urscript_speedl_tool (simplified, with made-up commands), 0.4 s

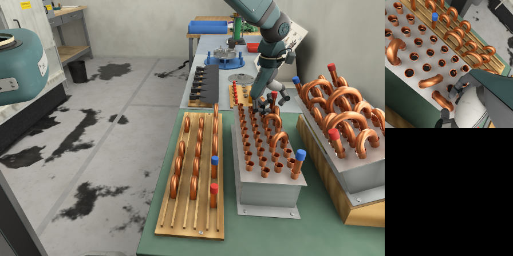R 251 355 667, 62 78 -7, -78 62 11, 14, tips 17 25 107, 18 66 107, 7 43 70. Base. Camera 468, 0 53 85, 100 1 0

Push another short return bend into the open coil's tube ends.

speedl(in_tool([-0.009, 0.042, -0.067, 0.00, 0.00, 0.00]), a=5)
rq_move(220)
set_thumb([0.000, -0.004, 0.000])
set_index([0.000, 0.000, 0.000])
set_middle([-0.003, 0.002, 0.004])
set_base([0.000, 0.000, 0.000])
